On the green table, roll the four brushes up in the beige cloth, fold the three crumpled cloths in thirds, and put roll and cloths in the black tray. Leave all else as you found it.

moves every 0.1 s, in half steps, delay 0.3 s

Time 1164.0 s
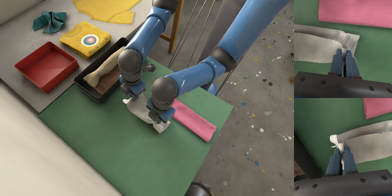C563 R486662340500600499572499431011e516604414 L512662314500600500572500431011e572625362

R501520496 L504520498500496500500
R501526491500496500500 L505526496500496500500
R502528489499494502500 L505528496500496500500
R501528491 L505528496500494500500
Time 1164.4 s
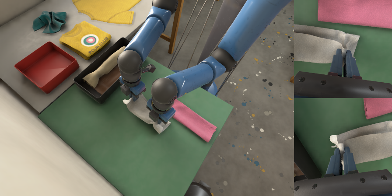C563 R486664339500600500573500431011e516603413 L512664314500600500573500432011e573625362

R500524493500496500500 L505524496
R502520494 L505520496499498502500
R502516497500498500500 L502518497499498502500
R501512496 L501514498500498500500
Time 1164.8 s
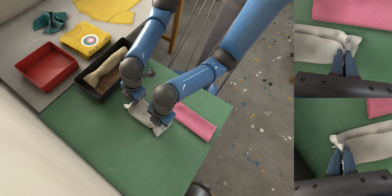C563 R486670337500600500575500434010e516601411 L513670313501600501576500434009e574625363

R499508497 L503508499
L501504498
R502502501
hold
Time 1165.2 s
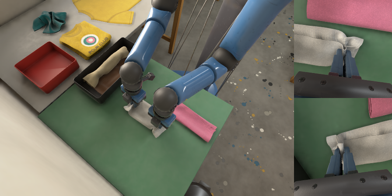C563 R486673336500600500576500435010e515600410 L514673313500600500576500435009e575625363

hold
L500500500500500500510
hold
L500502500
L500504500
L502504501500500500491
